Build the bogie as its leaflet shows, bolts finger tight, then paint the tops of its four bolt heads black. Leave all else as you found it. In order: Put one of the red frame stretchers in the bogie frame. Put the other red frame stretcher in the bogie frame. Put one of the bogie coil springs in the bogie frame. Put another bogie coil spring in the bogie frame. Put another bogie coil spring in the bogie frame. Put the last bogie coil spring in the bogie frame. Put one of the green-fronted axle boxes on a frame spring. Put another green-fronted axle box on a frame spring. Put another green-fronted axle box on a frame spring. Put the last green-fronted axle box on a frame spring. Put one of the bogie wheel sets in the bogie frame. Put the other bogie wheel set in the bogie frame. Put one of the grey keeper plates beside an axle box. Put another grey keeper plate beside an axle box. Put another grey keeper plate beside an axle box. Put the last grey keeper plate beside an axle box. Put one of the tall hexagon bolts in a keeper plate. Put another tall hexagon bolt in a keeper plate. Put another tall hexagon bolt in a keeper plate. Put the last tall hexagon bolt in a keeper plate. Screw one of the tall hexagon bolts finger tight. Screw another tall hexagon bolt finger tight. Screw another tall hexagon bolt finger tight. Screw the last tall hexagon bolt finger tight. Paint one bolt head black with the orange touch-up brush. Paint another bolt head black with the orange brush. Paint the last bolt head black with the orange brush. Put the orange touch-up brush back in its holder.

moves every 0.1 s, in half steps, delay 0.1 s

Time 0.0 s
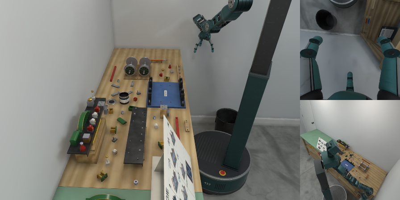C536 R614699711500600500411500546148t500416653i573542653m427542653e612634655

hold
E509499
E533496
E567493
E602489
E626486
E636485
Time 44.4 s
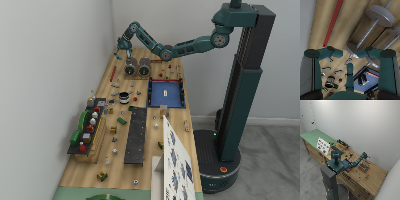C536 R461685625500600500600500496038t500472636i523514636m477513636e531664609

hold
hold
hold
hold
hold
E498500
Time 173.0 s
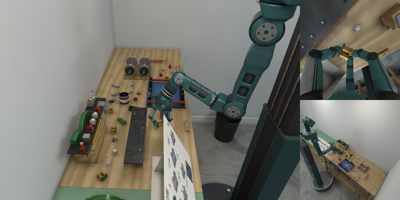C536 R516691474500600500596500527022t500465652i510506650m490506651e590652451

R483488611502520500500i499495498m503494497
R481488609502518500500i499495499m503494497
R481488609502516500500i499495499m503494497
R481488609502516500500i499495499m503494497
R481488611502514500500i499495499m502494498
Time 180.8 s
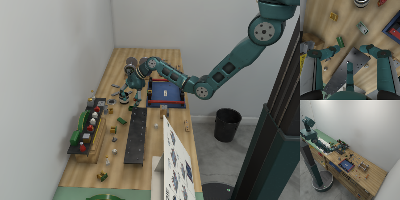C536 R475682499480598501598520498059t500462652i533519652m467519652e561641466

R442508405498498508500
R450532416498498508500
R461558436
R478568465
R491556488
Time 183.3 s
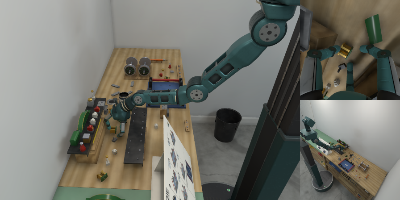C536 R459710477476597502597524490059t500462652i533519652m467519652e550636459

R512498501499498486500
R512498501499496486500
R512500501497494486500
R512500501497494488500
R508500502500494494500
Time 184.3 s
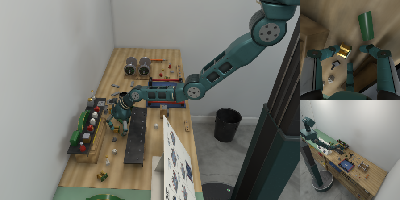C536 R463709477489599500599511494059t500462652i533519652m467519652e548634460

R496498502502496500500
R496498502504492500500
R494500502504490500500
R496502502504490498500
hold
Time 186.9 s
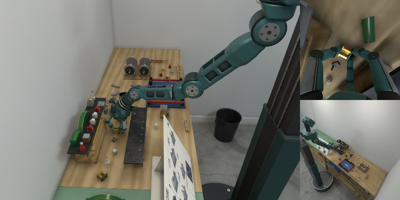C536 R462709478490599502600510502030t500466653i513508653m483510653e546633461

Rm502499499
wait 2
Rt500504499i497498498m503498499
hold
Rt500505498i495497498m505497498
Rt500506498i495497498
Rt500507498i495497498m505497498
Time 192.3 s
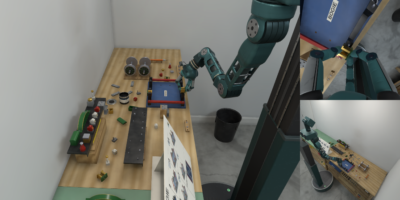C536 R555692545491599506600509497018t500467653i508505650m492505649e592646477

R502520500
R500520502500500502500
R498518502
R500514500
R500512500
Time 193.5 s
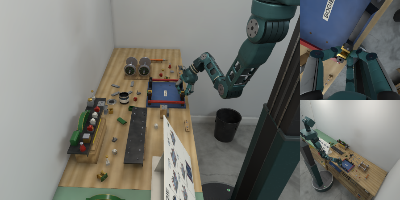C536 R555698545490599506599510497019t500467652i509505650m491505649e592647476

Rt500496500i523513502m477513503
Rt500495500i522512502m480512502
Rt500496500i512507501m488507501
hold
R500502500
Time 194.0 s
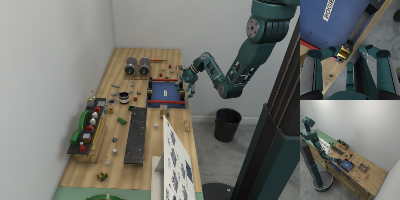C536 R555697545490599506599510497057t500462652i532518652m468518652e592647476

R500500500t500501500
R500490500t500501500
R500474500
R500448500
R500434500
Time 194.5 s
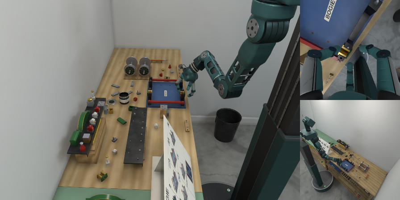C536 R555692545490599506599510497058t500463652i532519653m468519652e592646477

R500452500
hold
hold
R500498500t500499500
R502482506500502498500t500496500i503502500m497502500
R507464520500504498500
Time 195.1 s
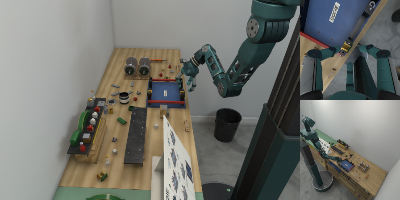C536 R555686545490599506599510497058t500463652i532519653m468519652e592646478

R522462551500510498500t500498500
R538470584498516496500
R547484604498520496500
R547492610498520496500
R547500608498518496500
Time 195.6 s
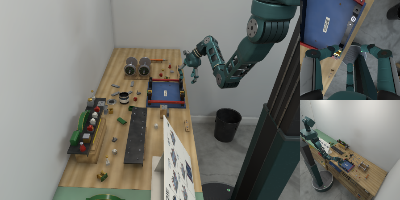C536 R562679560493600505599507487065t500459652i535520653m465520652e592640491

R547498606500516494500
R547498602502514494500
R542498596502512496500
R536500582502510496500
R527500563502508496500
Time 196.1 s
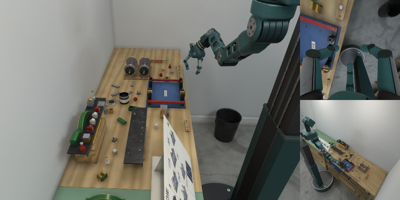C536 R574679586498600504596503473065t500459652i535520653m465520652e595621513

R518502539
hold
hold
R498500498500500500500
hold
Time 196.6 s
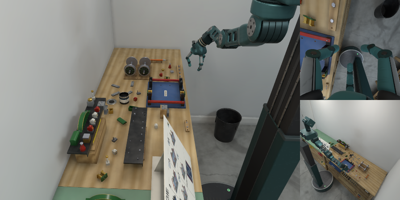C536 R578679595500600505595502470065t500459652i535520653m465520652e597606523

hold
hold
B500500502
B500500507
B499500515
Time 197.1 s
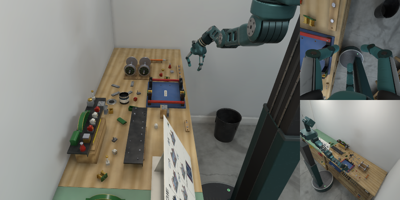C536 R578679595500600505595502470065t500459652i535520653m465520652e597606523

B498500522
B497500529
B497500536
R498500498 B497500543
B497500549
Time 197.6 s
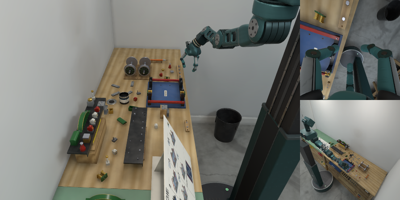C536 R567679591499600505597502477065t500459652i535520653m465520652e591606521

B496500555
B495500561
B495500567
R500498500 B495500571
B495500575
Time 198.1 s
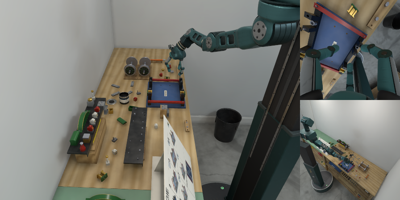C536 R541679578499600504600502497065t500459652i535520653m465520652e579606514

B494500579
B494499583
B493499585
R501500498 B493499587
B493499589
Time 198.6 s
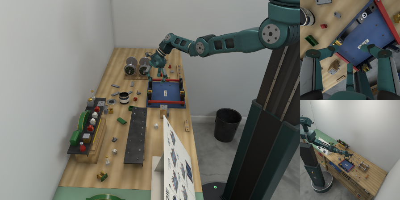C536 R510679551497600504597502525065t500459652i535520653m465520652e564606500

B493499591
B493499590
B493499590
B494499588
B494499588
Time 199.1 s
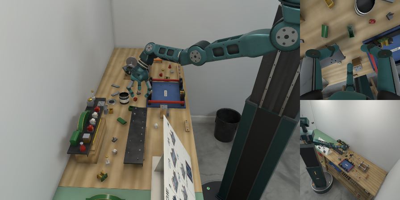C536 R486679512496600503584502554065t500459652i535520653m465520652e554606481

B494499586
B494499583
B494499579
B494499575
B495499571
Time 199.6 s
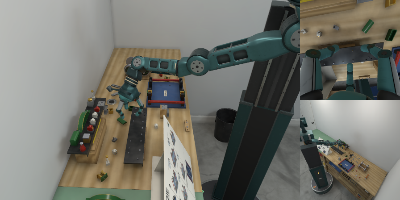C536 R475679470496600502564501577065t500459652i535520653m465520652e549606460

B495499566
B496499562
R500500500 B496499556
R500498502 B497500549
B497500543
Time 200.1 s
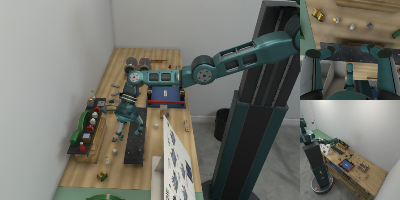C536 R476679436495600501544502590065t500459652i535520653m465520652e551606444

R500500502 B497500537
B497500530
R498500502 B498500523
B499500515
B500500508
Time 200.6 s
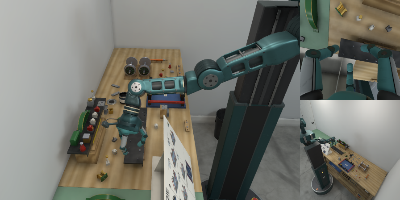C536 R480679419495600500532502595065t500459652i535520653m465520652e552606436

R500500500 B504500503
B515500500
B530500500
R500500494 B544500501
B555500502
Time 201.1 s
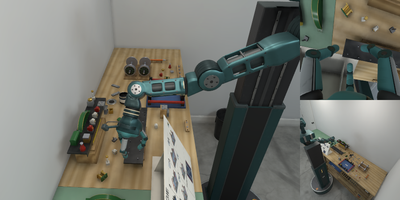C536 R480679412495600499532502595065t500459652i535520653m465520652e552606426

B562500502
B564500502
B561500502
B555500501
B546500500
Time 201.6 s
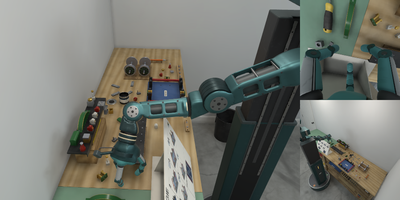C536 R478679379495600500532501595065t500459652i535520653m465520652e550606394

B533500500
B518500500
B505500498
B500500492
B500500483
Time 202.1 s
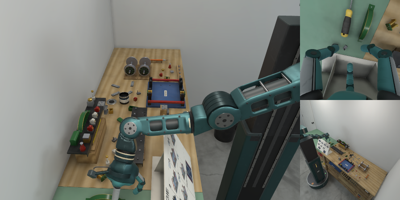C536 R478679366495600501531501595065t500459652i535520653m465520652e550606385

B501500475
R500502496 B502500469
B503500464
R500500500 B504500457
B503500451
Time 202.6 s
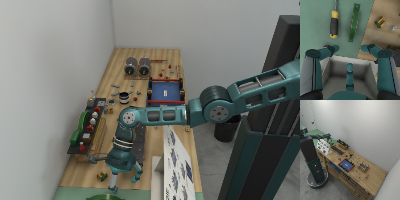C536 R474679381495600501541501591065t500459652i535520653m465520652e548606393

B504500445
B504500440
R500500500500502500500 B505500434
R499500498 B505500429
R500500500 B506500425
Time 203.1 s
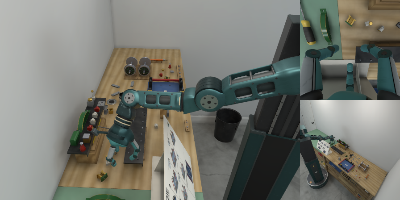C536 R472679412496600501560502580065t500459652i535520653m465520652e547606409

B506500421
B506500418
B506499415
B506499413
B506499411
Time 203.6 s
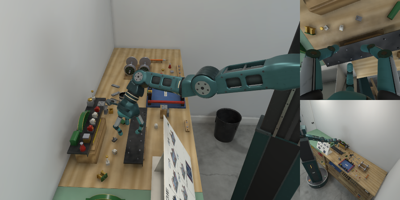C536 R478679449496600502578502562065t500459652i535520653m465520652e549606425

B506499411
B507499410
R501500501 B507499410
B507499411
B506499412
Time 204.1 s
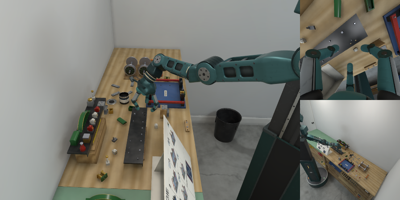C536 R502679494497600504595502532065t500459652i535520653m465520652e561606449

B506499414
B506499416
B506499420
B505499424
B505499428
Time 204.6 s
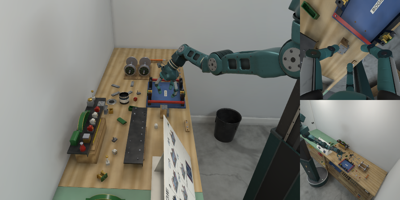C536 R529679522498600504600502505065t500459652i535520653m465520652e572606461

B505499432
R498498500 B504499438
B504499443
B503499449
R500500498 B503499455
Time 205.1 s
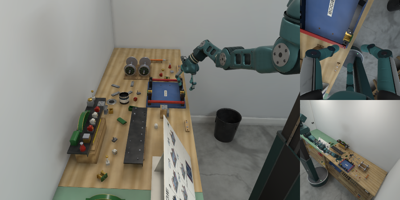C536 R561679540499600505598502480065t500459652i535520653m465520652e588606471

B502499462
B502499468
R498500500 B502499475
B501499482
R496500498500498500500 B501499490
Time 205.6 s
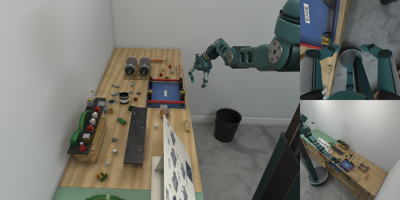C536 R576679545500600505595502469065t500459652i535520653m465520652e594606473

hold
hold
hold
hold
R500482500506498502500 B500500500
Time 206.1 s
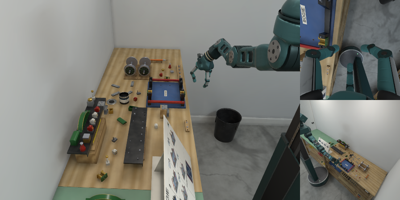C536 R578679546500600505595502468065t500459652i535520653m465520652e595606473

R498462498514498501500
R495446490520494501500
R491432483524490503500
R489422479528486502500
R480414471534474500500
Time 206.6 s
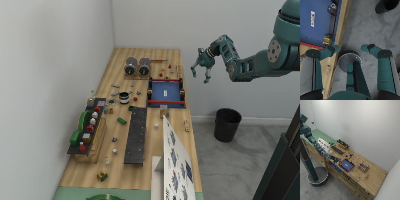C536 R577669545498598518596507473065t500459652i535520653m465520652e595620464

R465408456542456495500
R452412441547442489500
R446426429551432483500
R441444425553428477500
R437460426552428473500
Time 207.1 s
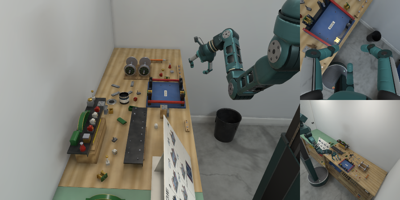C536 R568647534490586551599503514065t500459652i535520653m465520652e594633451

R437474426552430469500
R437484426554432467500
R437492424556436467500
R437496424558438464500
R435500424558440462500
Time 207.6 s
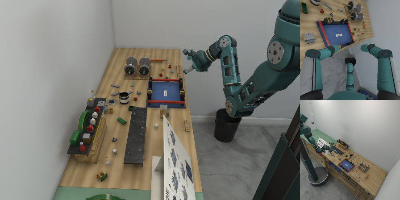C536 R550639514469557576566455560065t500459652i535520653m465520652e588645431

R435500422558442458500
R433502422557444456500
R431502420555444453500
R429502418553444449500
R429500416549444445500
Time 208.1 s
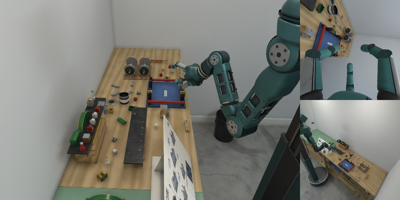C536 R534639496449535578516414549065t500459652i535520653m465520652e587649416

R429500418549446445500
R429500418551446447500
R429500418551444447500
R429498418547444445500
R431498422545444443500
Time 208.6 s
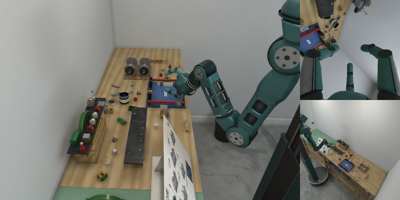C536 R513639472428534561454412494065t500459652i535520653m465520652e582650407

R431498422543442443500
R431498424543440445500
R431498426543438445500
R431498426543436447500
R431498424541434451500
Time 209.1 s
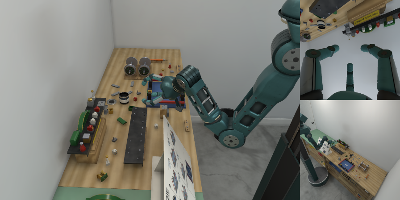C536 R495639452424553537438454437065t500459652i535520653m465520652e570648405

R433500424541434453500
R433502424541430455500
R433506426542428459500
R431512426540426462500
R433520426538426464500
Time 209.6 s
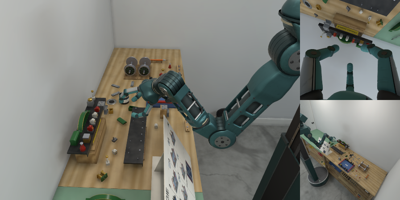C536 R478640432433572516480503402065t500459652i535520653m465520652e560644400

R431528424538424466500
R433544426534422466500
R436562428530424468500
R442580435524432468500
R451598445518442471500
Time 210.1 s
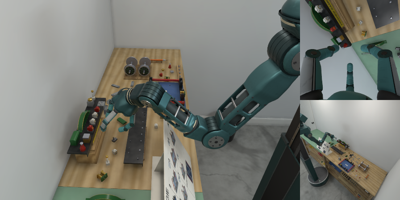C536 R463649414451587503543527414065t500459652i535520653m465520652e553641397

R464610460512456471500
R476620475506470472500
R485622487500484472500
R494626496498494470500
R498610502498500474500
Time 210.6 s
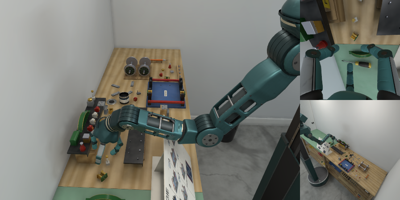C536 R455677405475597498576518438065t500459652i535520653m465520652e547637396

R500584502499502482500
R500548500497500490500
R502520500
hold
hold
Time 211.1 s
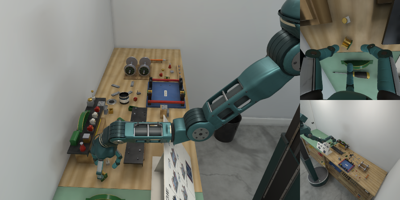C536 R455696405490599497578506438065t500459652i535520653m465520652e540631397

hold
hold
R498514502496500498500
R496528506492500498500
R496536508490500499500
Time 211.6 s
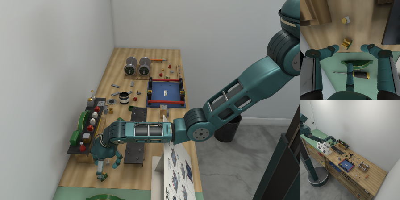C536 R455697405491599495578504438065t500459652i535520653m465520652e539630397

R496536506490500499500
R496532502
R496528498
R498526498
R498524496
